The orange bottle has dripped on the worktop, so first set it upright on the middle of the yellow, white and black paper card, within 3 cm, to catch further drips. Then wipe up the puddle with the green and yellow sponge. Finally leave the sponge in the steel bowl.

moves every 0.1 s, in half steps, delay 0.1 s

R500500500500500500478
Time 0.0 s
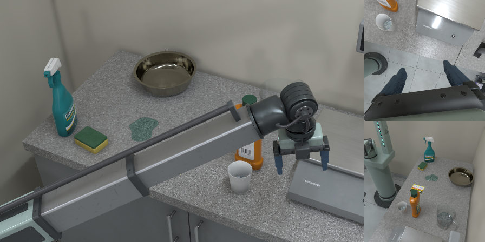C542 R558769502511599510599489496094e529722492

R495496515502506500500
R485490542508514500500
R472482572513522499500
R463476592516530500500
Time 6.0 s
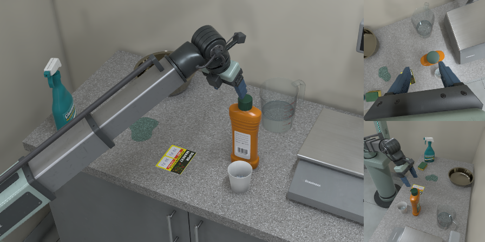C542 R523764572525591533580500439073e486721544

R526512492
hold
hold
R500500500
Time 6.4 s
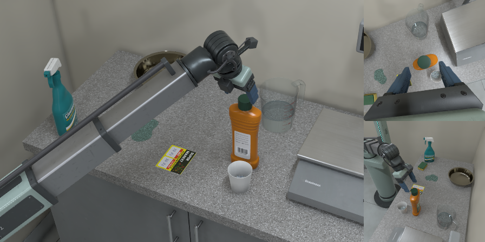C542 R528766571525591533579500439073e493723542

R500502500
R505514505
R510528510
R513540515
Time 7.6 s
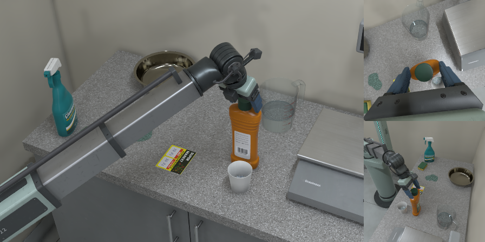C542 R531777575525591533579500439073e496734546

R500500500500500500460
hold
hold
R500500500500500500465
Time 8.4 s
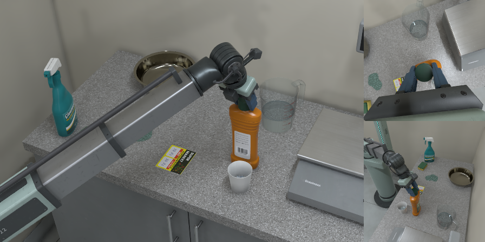C542 R531777575525591533579500439039e496734546

hold
hold
R496478501
R485456501
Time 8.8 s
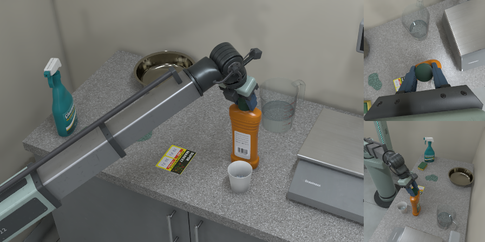C542 R531777575525591533579500439039e496734546

R460440505
R432442509500498500500
R413462515500496500500
R402482515500496500500
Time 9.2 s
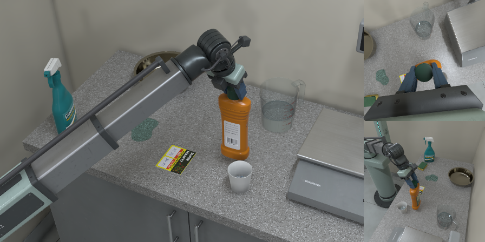C542 R522767576525591533580500440039e489725547

R400496515500496500500
R398496514500496500500
R398498516502496500500
R398500516502496500500
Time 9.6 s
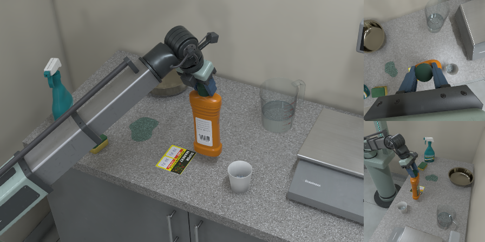C542 R501766580524591533581500442039e470724549

R402508515500494500500
R413520513
R438532511
R468536507
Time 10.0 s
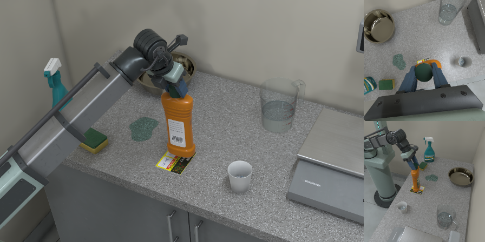C542 R482769583523591534583500444039e452727551

R487524501
hold
hold
hold
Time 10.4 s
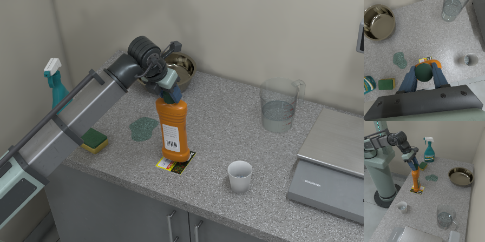C542 R479774583523591534583500444039e447732551

hold
R498504500
R498510500
R498514498
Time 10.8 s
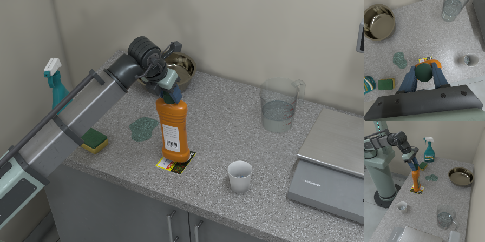C542 R479775583523591534583500444039e448733551

R498516498500500500527
hold
hold
hold
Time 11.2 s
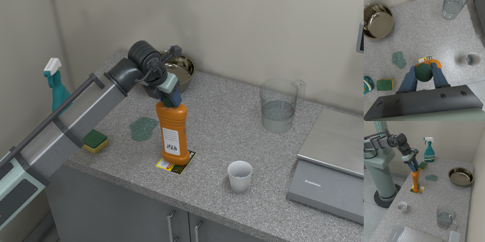C542 R479777583523591534583500444042e447735551

hold
hold
hold
hold
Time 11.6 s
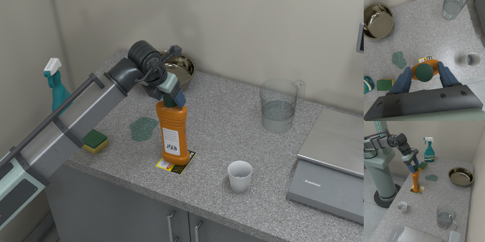C542 R479777583523591534583500444066e447735551

hold
hold
R494474492500500500528
R485448484500498500500
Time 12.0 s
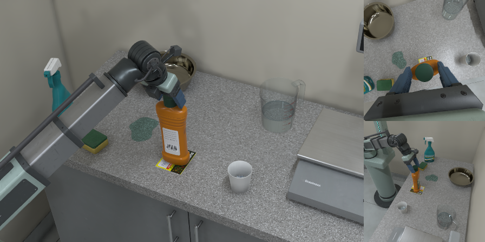C542 R479777583523591534583500444066e447735551

R464432486500488500500
R445436498500478500500
R427454514500470500500
R422480528500464500500
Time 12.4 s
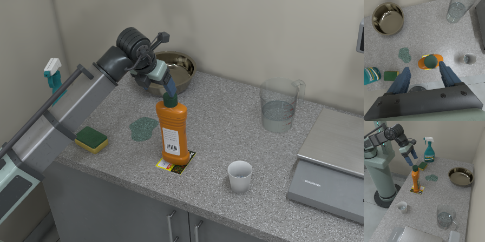C542 R470764581520591536588499453077e442725548

R421498532500460502500
R424508530498460502500
R426520530498460500500
R432534528500458500500
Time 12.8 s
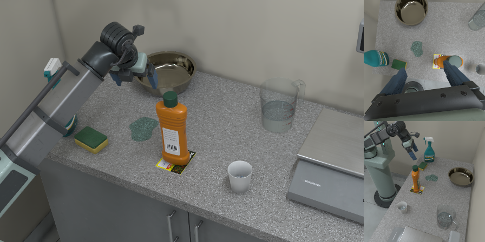C542 R454764588509592539598499479094e433723551

R437546525500458502500
R442552522500460502500
R444558520500462500500
R449562519500460500500
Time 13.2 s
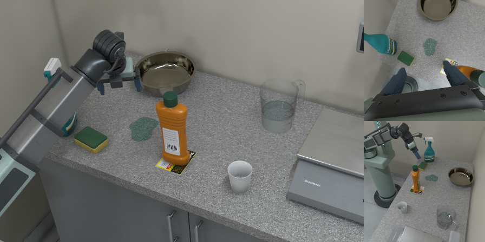C542 R441773593497592540600499508094e427731555

R449568519498458500500
R451570518498460500500
R451576516500460500500
R453578516500460500500
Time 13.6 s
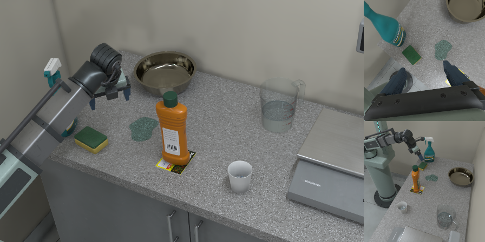C542 R431787597487592536593499536094e423743559

R453580516500460502500
R456578515498462500500
R454582514498460500500
R456578513500462500500
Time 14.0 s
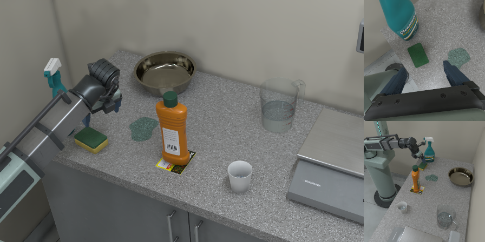C542 R421804600477592530579499562094e419757564

R465566511500468500500
R471552510500474500500
R487526505
R496508501
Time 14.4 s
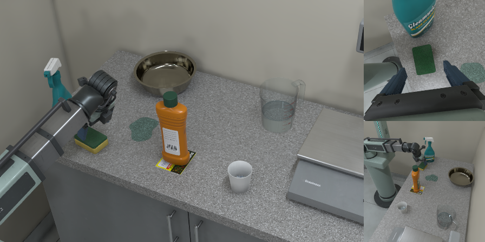C542 R414817602471592525564500577094e416769569

R500500500500500500500
hold
R498502500
R493518505
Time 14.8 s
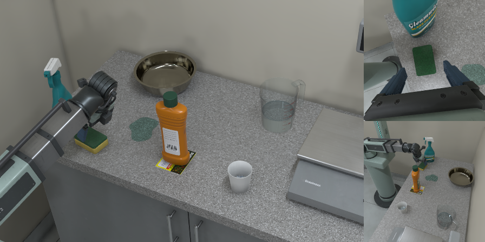C542 R414817602471592525564500577094e415770570

R488536510
R485550513
R483552513
R485550513
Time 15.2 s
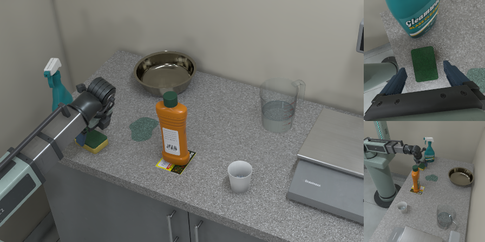C542 R412825604471592525564500577094e413776571

R487542511
R492524506
hold
hold
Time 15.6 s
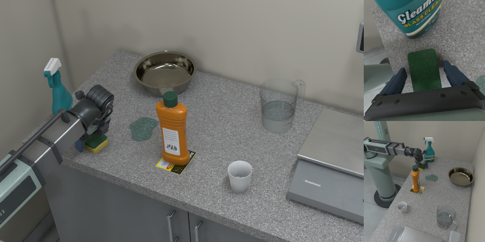C542 R409832606471592525564500577094e411783573

R500500500500500500460
R500500500500500500460
R500500500500500500460
R500500500500500500460
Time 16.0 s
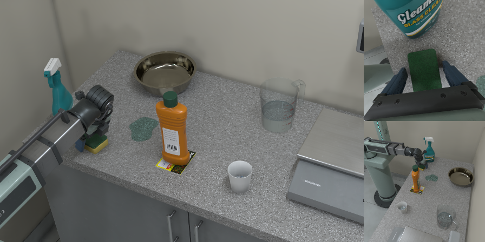C542 R409832606471592525564500577086e411783573

R500500500500500500468
hold
hold
hold
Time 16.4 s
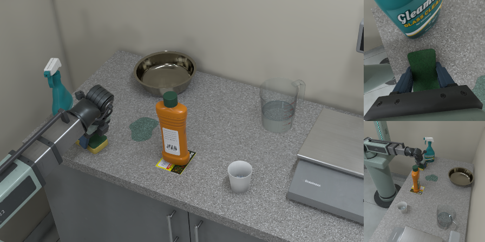C542 R409832606471592525564500577052e411783573

hold
hold
R509478504500510500500
R521458509500520500500
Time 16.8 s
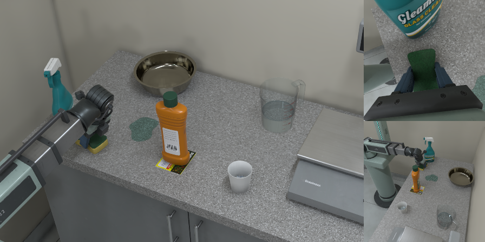C542 R409832606471592525564500577051e411783573

R534460514500530500500
R543476518500536500500
R549490519500540500500
R547498519500540500500
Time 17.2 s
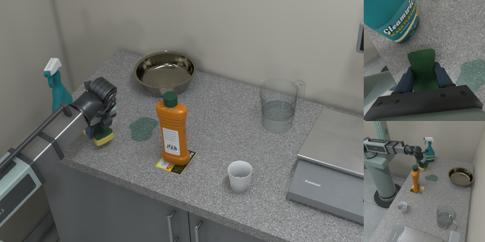C542 R417825609477592531580500561051e414777573

R547500519500540500500
R549500519500542500500
R547502519500540500500
R546502516500540500500
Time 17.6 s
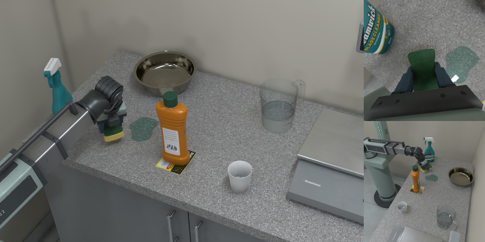C542 R427825613486592536594500535051e418776573

R547500517500540500500
R547500517500540500500
R547500517500540498500
R548500515500540498500
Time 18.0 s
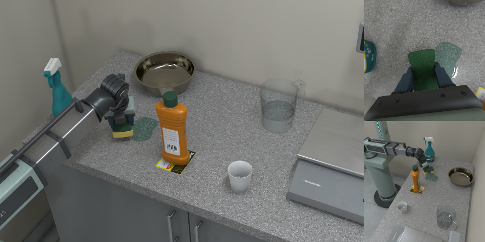C542 R436825616497592538600501507051e422776576

R548500515500540500500
R547502517500538500500
R538510513500534500500
R529522509500528500500
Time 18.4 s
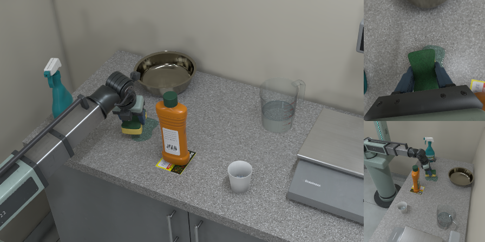C542 R446825620507592538598500480051e425776579

R519534506500522500500
R513540505500518498500
R506528501
hold
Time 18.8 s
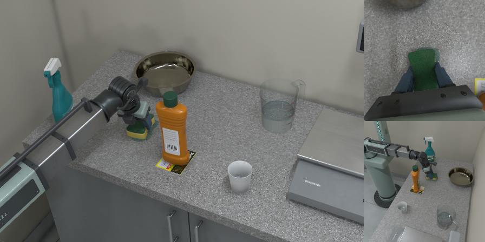C542 R450832621513592536594500465051e426782581

hold
hold
hold
R511502507
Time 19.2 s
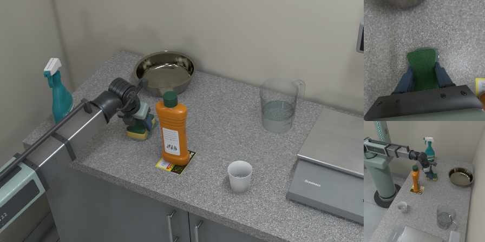C542 R450832621514592536594500465051e426783581

R518502512
R518502520
R509502525
R498502526
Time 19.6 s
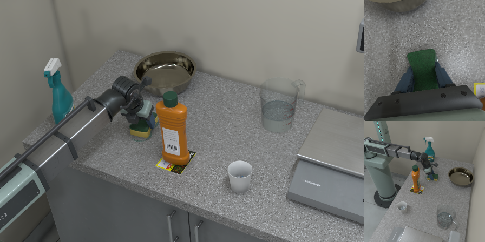C542 R453832623514592536594500465051e428783583

R488502524
R479502520
R474502515
R470502508
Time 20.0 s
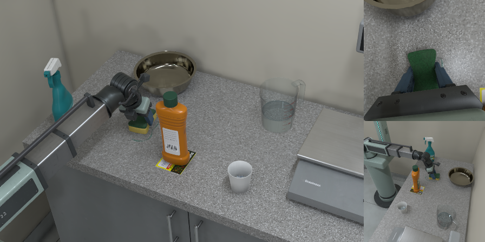C542 R450833628514592536593500464051e427783588

R471502502500500502500
R473502492
R477502485
R481502477
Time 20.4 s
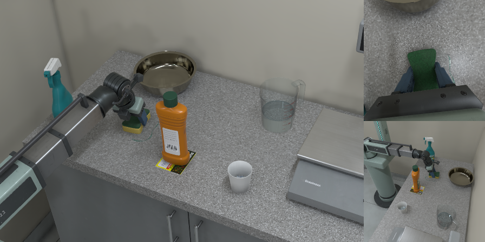C542 R445833627514592536593500464051e423783588

R483502474
R486502470
R488502471
R494502470
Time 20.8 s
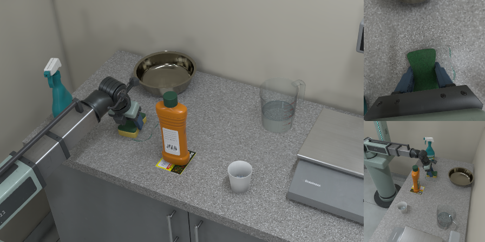C542 R442833622514592536593500464051e419783583

R500502471
R510502474
R517502477
R522502482
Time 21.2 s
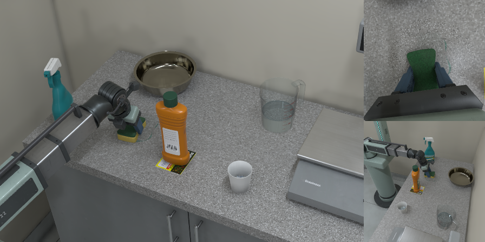C542 R443833617513592536593501464051e419783578

R526500485
R527502488
R529502490
R528502492
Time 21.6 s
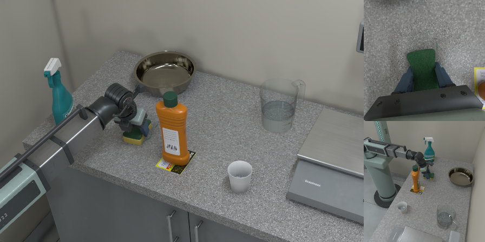C542 R448833614513592536593501464051e424783575

R528502494
R527502500
R527502506
R525502516
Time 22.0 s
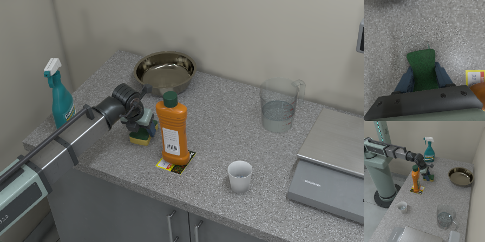C542 R454833613513592536593501464051e428783574

R520500521
R515502526
R510502527
R508502528
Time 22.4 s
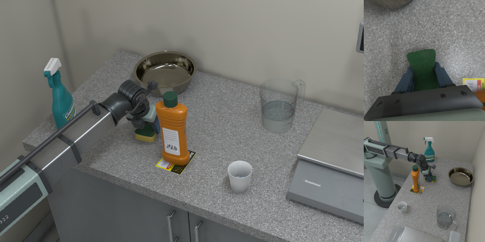C542 R457833618513592536593500464051e433783578

R506502530
R500502529
R492502527
R485502523
